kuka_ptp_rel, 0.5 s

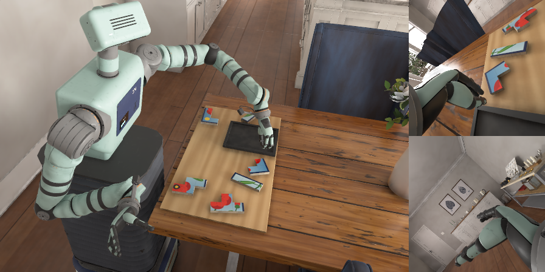R joints -18 11 -11 144 65 97 -50, 298 -408 983, 83 -54 13, -54 -84 2, 81, tips 13 -10 103, 18 89 104, 3 90 105. L joints 67 66 -69 90 103 -45 -3, 569 231 838, 0 0 -100, -67 74 0, 7, tips 13 -30 105, 18 -48 106, 3 -52 105. Torso joints 214. Base. Camera 572 -854 1733, -18 76 -63, 97 25 3

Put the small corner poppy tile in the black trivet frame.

L: PTP_REL {A1 1.28, A2 -8.34, A3 2.02, A4 -5.60, A5 8.17, A6 -6.94, A7 -13.53}
L: GRIP(73.2)
L: SET_thumb({thumb_x 0.0, thumb_y 27.5, thumb_z 0.1})
L: SET_index({index_x 0.0, index_y -28.2, index_z -0.1})
L: SET_middle({middle_x 0.0, middle_y -28.3, middle_z 0.1})
